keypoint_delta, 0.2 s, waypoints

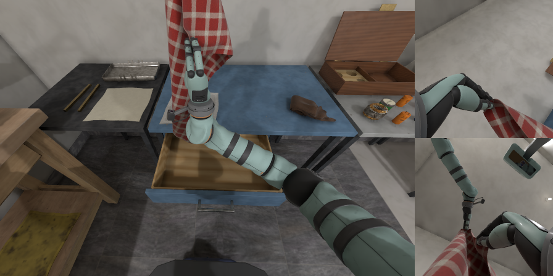R -39 125 344, -17 -70 70, 19 -72 -67, 0, tips 11 37 105, 15 42 105, 4 43 106. L -48 -97 395, 30 68 67, -24 73 -64, 0, tips 13 -32 106, 18 -42 105, 4 -42 106. Base. Head 2 38. Camera 1283, -1 77 63, 100 1 0

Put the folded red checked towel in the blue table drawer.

R516489488489529519493519518t504518493i501488495m501494497 L488500501509503492508504493t502478491i498514494m500508496 B500500500 E500500
